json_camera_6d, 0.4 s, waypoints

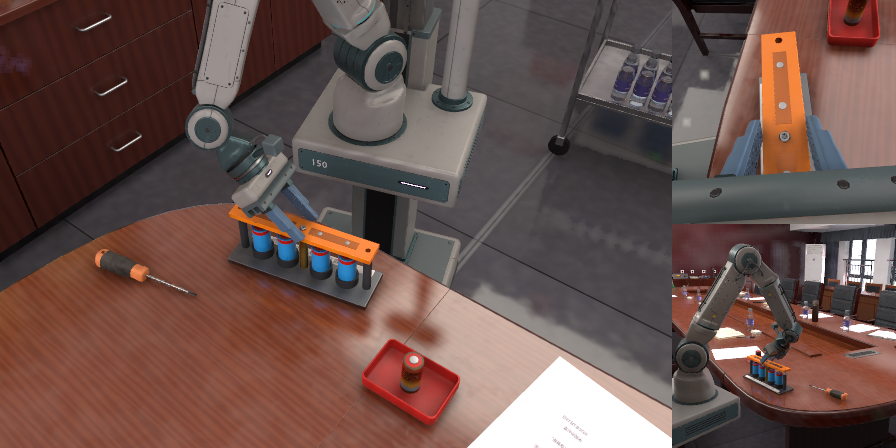R -55 1 1133, 64 70 30, -41 65 -64, 41. Camera 1682, 0 -71 -71
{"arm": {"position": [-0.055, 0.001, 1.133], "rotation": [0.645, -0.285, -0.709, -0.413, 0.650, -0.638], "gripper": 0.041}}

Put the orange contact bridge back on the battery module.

{"arm": {"position": [-0.055, 0.006, 1.138], "rotation": [0.644, -0.286, -0.709, -0.413, 0.650, -0.638], "gripper": 0.031}}
